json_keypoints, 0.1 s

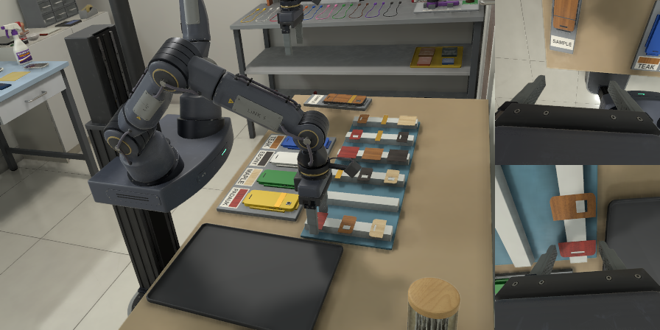R 582 -265 34, 0 -1 -100, 1 -100 1, 73. L 332 384 229, 0 0 -100, 1 -100 0, 110. Base. Camera 866 -1118 712, -40 77 -50, 91 38 -14
{"right": {"points": [581.8, -264.1, 153.8, 581.9, -218.2, 33.5, 582.8, -311.2, 34.0]}, "left": {"points": [332.3, 383.9, 348.5, 332.6, 318.8, 228.5, 331.5, 448.8, 228.5]}, "base": [0.0, 0.0, 0.000]}

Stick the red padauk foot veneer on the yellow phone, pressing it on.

{"right": {"points": [581.6, -265.1, 153.8, 581.9, -225.8, 33.9, 582.7, -303.8, 33.7]}, "left": {"points": [332.2, 383.9, 348.5, 332.5, 318.8, 228.5, 331.4, 448.8, 228.5]}, "base": [-0.1, 0.0, 0.000]}
